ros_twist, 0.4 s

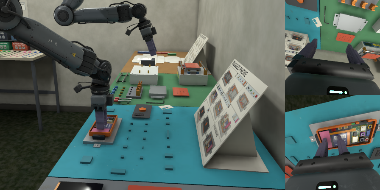R 100 -194 50, 0 0 -100, 0 100 0, 32. L 276 248 256, 34 0 -94, 0 100 0, 94. Base. Camera 313 -1079 458, -6 95 -31, 100 7 1

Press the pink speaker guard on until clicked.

right_twist: {linear: {x: 0.000, y: 0.003, z: -0.025}, angular: {x: 0.00, y: 0.00, z: 0.00}}
right_gripper: {position: 0.032}
left_twist: {linear: {x: 0.000, y: 0.000, z: 0.000}, angular: {x: 0.00, y: 0.00, z: 0.00}}
left_gripper: {position: 0.094}
cmd_vel: {linear: {x: 0.000, y: 0.000}, angular: {z: 0.000}}
